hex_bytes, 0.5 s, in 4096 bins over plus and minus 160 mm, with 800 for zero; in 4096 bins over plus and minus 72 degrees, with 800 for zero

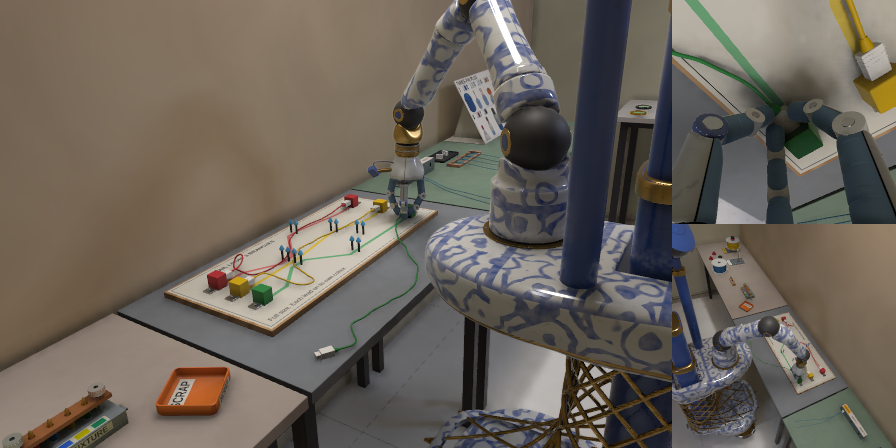R 147 510 1345, -5 100 0, 22 1 97, 14, tips 0 -18 146, 16 3 145, -10 -4 141. Base. Camera 547, -2 37 93, 100 6 0

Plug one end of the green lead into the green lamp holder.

852741802800800800FFF8007F580D8017EC7FF8087EE7F68007FA7FC
